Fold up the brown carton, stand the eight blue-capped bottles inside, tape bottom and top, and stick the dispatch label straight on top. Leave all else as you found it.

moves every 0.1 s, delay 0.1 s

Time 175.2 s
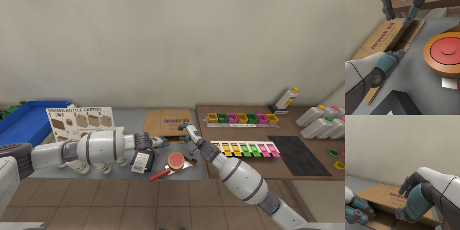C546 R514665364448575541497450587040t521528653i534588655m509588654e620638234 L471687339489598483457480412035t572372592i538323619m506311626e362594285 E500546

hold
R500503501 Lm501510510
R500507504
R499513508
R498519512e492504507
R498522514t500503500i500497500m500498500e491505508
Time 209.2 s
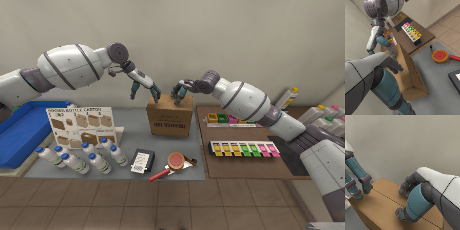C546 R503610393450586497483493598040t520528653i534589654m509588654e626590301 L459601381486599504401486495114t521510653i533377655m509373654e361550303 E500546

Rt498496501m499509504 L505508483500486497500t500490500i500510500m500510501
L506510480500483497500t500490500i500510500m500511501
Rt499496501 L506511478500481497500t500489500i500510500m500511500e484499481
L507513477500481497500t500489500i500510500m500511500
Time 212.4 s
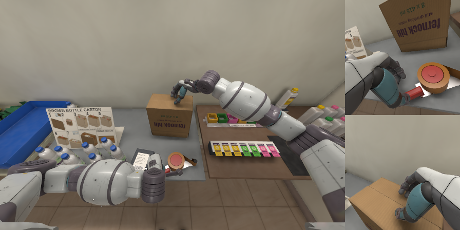C546 R503610393450586497483493598041t522527653i534589654m509589655e626590301 L482665305514599507545500411045t522474653i533409654m509409655e372613279 E500546

hold
Rm500507503 L500502501t500497500i500502500m500503500
L501506501t500499500i500499500m500501499
L502512502t500491499i500504500m500505499
L504519503500501500500t500498500i500501500m500502500
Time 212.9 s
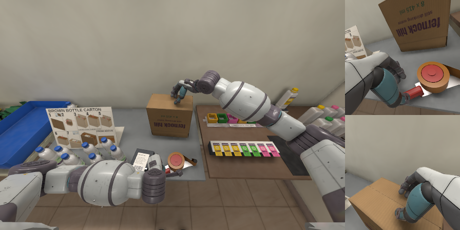C546 R503610393450587497483493598041t522527653i534589654m509589655e626590301 L483667305514599507545500411042t522473653i533410654m509411654e373614279 E500546

Rt498498501 L505524502500502500500t500497500m500501500e503504498
Rm499506503 L505526502t500503500i500501500e504504499
L504525503500501500500t500502500
L503524502
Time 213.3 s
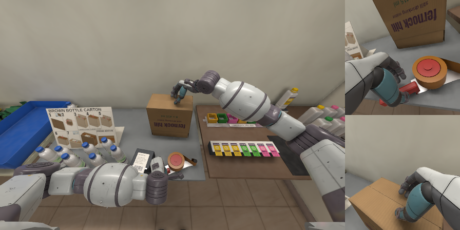C546 R503610393450587497483493598041t522527654i534589654m509589655e626590301 L485677306514599507543500410037t522470653i533412654m509413654e374616278 E500546

Rm500506502 L502521502
L501518502
L501515502e501502499
Rt498498500 L500512502e501500501
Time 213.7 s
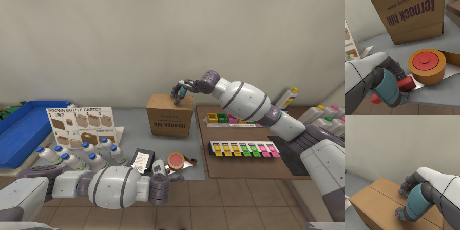C546 R503610393450587497483493598041t522528654i534589654m509589654e626590301 L486686306514599507543500410038t521471653i533413654m509413654e376619276 E500546

L500509501m500500501e500501500
Rm499505503 L500509500t500499500m500498501
L500510501t500495500i500501500m500500501
Rt498497500 Lt501492499i500503500m500502501
Lt501490498i500504499m500503500
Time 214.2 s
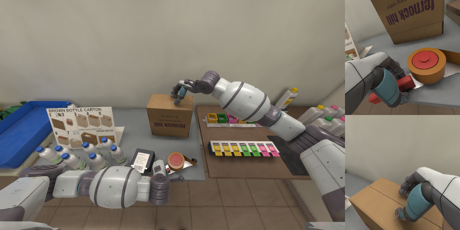C546 R503610394450587497483493598041t521528653i534589654m509590654e626590301 L486686307514599508543501410037t521470653i533412654m509413653e376619277 E500546

Rm500504503 Lt500493499
Rt498497500 Lt500498500i500502500m500501501
hold
Rm499504503 L499507501t500495499i500503500m500502501
Rm499503503 L499504500t500493499m500503501
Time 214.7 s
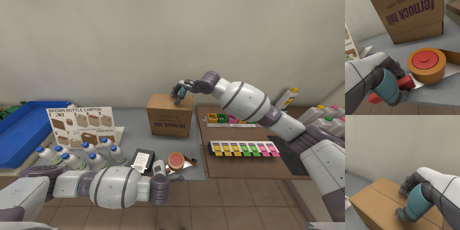C546 R503610393450586498483493598041t521528653i534589654m509589654e626590301 L486687307513599508543501410029t522465652i533416654m509415652e376619277 E500546

L500500500t500492498i499504499
Rt498498500 L500495501m500504501
L500492502499500499500t500496499i500503500m500504500
Rt498499500 L500492502t500498500m500502499
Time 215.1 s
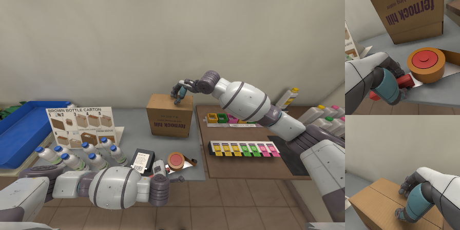C546 R503610393450586498483493598042t521527653i534589654m509588654e626590300 L486686306513599507543501410020t522459651i533419653m509418654e376619276 E500546

L500495501t500499500i500502500m500501499
L499497501m500501500
Rt498500500 L499499501t500497500i500502500m500502500
Lt500496500i500503500
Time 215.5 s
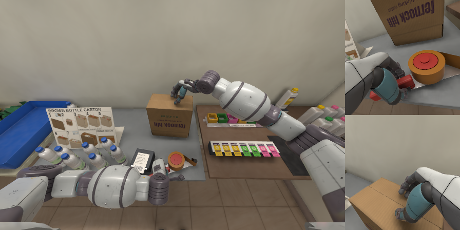C546 R503610393450586498483493598042t521527653i534589654m509588655e626590301 L486683306514599507543500410020t522459651i533419654m509419653e376618276 E500546

Lt501494499m500503499
Li500503499
Rt498500500 Lt501493498i499505499m500505499
Rm500504502
Rt498501500
Lt500492498i500505499
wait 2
L500498501
L501494501
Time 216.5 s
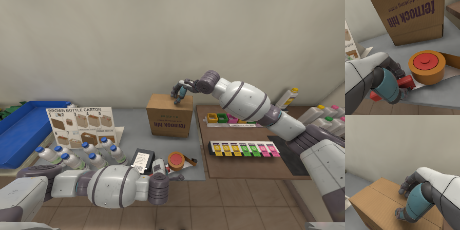C546 R503610393450587497483493598041t521527653i534589654m509589654e626590301 L486683306514599507543500410018t522459652i534421654m509421654e376618276 E500546

Rt498501500 L503486502e503497508
L505477504e504495511
L507471506e507496513
L510468506i499507498e510498514
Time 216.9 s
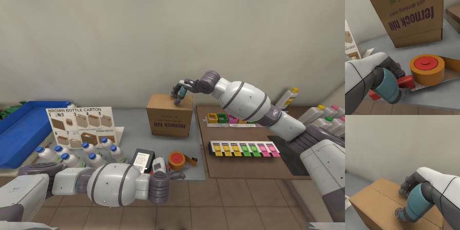C546 R503610393450587497483493598041t521527653i534589654m509589654e626590301 L487677307514599507543500410018t522459652i534420655m509421654e376617279 E500546

L512467506e514499516
L514467507e516499517
L516470508e518500517
Rm500503502 L517470510501500499500e518500517
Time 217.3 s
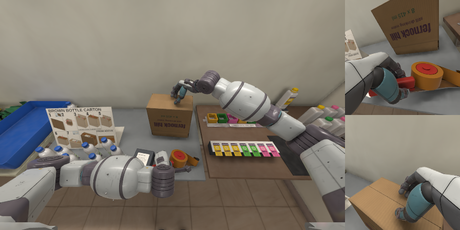C546 R503610393450587497483493598041t521527653i534589654m509589654e626590301 L492663309514599507543500410018t522459652i534419655m509421654e382616285 E500546

L518472510502500496500e517500515
L519474510503500495500e515500514
Rm499502503 L521475512503501494500t502491498i499508498m500502500e515500512
L523476512503501493500e515500511
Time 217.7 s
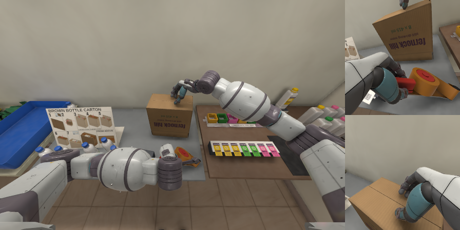C546 R503610393450587497483493598041t522527653i534589654m509589654e626590301 L500650313518598509543500410018t521459652i534419655m509422653e389616292 E500546

L524479512504500492500e516501510
L525481513504500492500e516501510
Rt497502500 L522481513503500493500t502489497i499508497m500503499e516500510
L519480511503500494500e515499510
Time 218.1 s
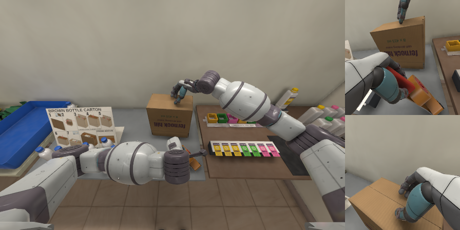C546 R503610393450587498483493598041t522527653i534589654m509589655e626590301 L511641318528595513543500410018t521460653i533420655m509422654e397617297 E500546

L513481507502500496500e512498509
L507480505e510497509
Rm500502502 L503483504e506496507
L501489502e504498504
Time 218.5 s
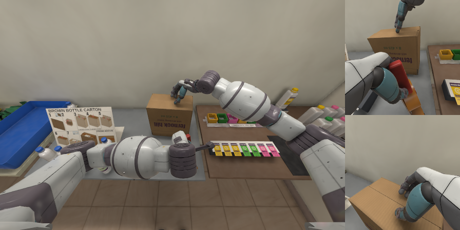C546 R503610393450586497483493598041t521527654i534589654m509589655e626590301 L517632321533593516543500410018t521459653i533421654m509422654e403616301 E500546

Le502499502
Rt497502499
hold
L499499502
